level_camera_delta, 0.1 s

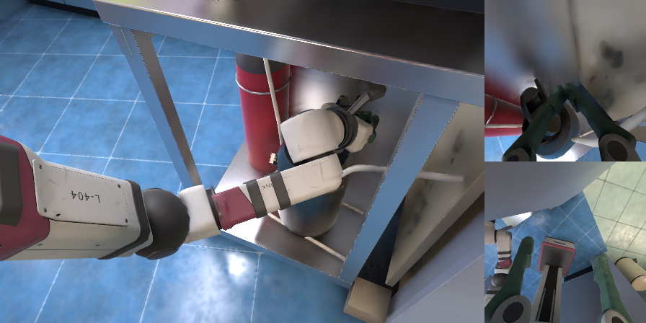R 270 184 75, 0 100 0, 33 0 -94, 100. L 191 491 431, 63 54 56, 67 0 -74, 0. Camera 1085, -7 81 58, 100 9 0

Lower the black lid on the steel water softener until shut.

R499500500 L478498514500496500501
